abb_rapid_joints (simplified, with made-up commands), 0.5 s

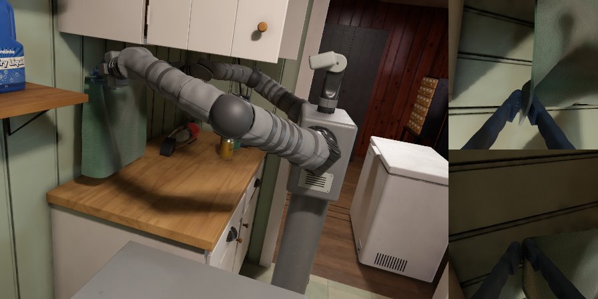R joints 114 29 -97 95 -163 82 146, 753 -109 389, 95 -4 -30, -30 1 -95, 4. L joints 120 50 -107 80 -76 32 -103, 772 257 419, 82 -48 -31, -26 15 -95, 3. Camera 140 1185 579, 18 -93 -32, -96 -23 14
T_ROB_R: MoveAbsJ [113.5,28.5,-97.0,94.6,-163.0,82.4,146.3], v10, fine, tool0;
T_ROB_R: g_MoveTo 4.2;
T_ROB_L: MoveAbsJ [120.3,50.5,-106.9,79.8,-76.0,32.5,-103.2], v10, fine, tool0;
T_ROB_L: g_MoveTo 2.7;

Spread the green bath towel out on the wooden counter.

T_ROB_R: MoveAbsJ [113.5,29.0,-97.0,96.1,-163.0,83.3,146.8], v20, fine, tool0;
T_ROB_R: g_MoveTo 6.9;
T_ROB_L: MoveAbsJ [120.9,51.3,-107.9,81.6,-77.1,32.4,-101.8], v20, fine, tool0;
T_ROB_L: g_MoveTo 0.2;
